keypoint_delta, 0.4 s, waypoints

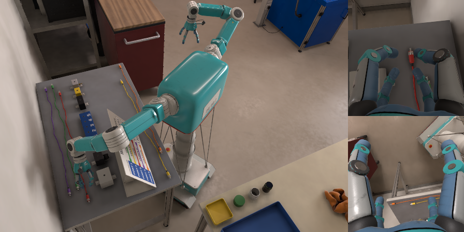R 169 1101 1566, 0 100 0, -57 0 -82, 126, tips 0 -73 123, 72 0 123, 0 72 123, -72 0 123. L -371 1304 571, 20 76 -62, -50 -46 -73, 38, tips 0 26 123, 25 0 123, 0 -26 123, -25 0 123. Base. Camera 1419, 5 78 62, 100 -6 0

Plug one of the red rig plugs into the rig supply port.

R500500500 L492529499523499504511496502t500500500i500500500m500500500r500500500 B500500500
